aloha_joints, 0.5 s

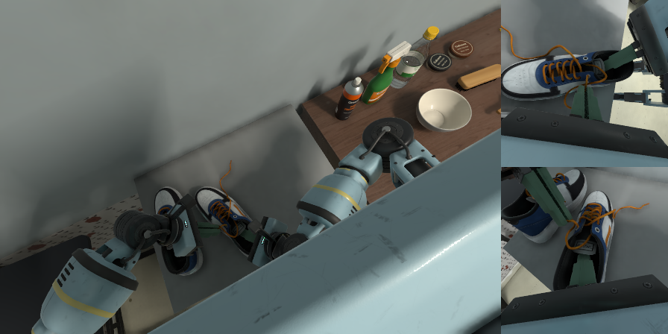R joints 89 26 -97 133 -160 81 78, 395 7 77, 59 37 -71, 53 -85 0, 0. L joints 113 35 -104 97 -59 62 -46, 450 68 104, -28 -47 -84, -96 18 22, 3. Torso joints 440. Base. Camera 307 -37 744, 33 -11 -94, -59 -80 -11
[1.976, 0.604, -1.814, 1.691, -1.034, 1.075, -0.808, 0.03, 1.560, 0.452, -1.690, 2.315, -2.796, 1.422, 1.367, 0.00, 0.440, 0.000, 0.000, 0.000]

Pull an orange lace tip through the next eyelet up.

[1.922, 0.663, -1.778, 1.697, -0.992, 1.043, -0.880, 0.05, 1.564, 0.453, -1.686, 2.316, -2.789, 1.423, 1.365, 0.00, 0.440, 0.000, 0.000, 0.000]
